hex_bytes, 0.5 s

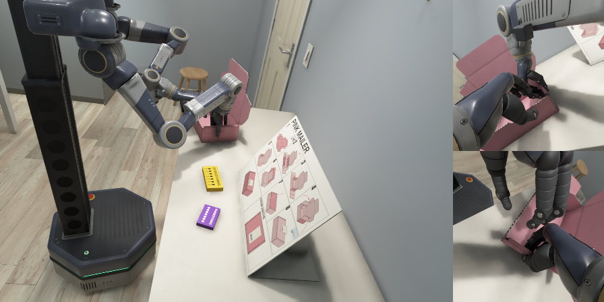R 49 620 1026, 12 94 -31, -32 33 89, 4, tips 16 34 123, 20 53 122, 5 55 123, -12 53 120, -28 58 109. L -35 561 1040, 48 88 -5, -87 46 -16, 41, tips 15 -20 124, 21 -75 126, 4 -77 125, -13 -77 122, -28 -79 109. Base. Camera 660, 8 56 82, 99 -15 0

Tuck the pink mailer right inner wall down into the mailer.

8007FF8067FF8077F7FEC80080080080080080080080080080080080080080080095486B92E8307FD79F8B17F68BF8218007AD80E8007F180C800800800800800800800800800
